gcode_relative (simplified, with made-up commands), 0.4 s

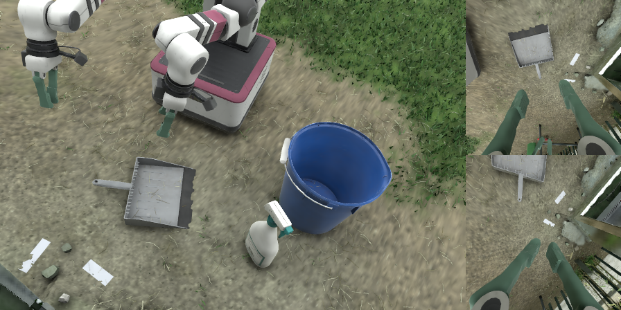R 650 -199 441, 36 12 -93, 88 28 38, 13. L 588 95 467, 10 -22 -97, 91 41 0, 56. Camera 1105 391 1154, -58 -12 -80, -38 91 13

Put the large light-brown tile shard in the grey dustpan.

T1 G91 G1 X-0.3 Y-0.3 Z-42.0
T2 G91 G1 X-0.2 Y0.0 Z-42.8
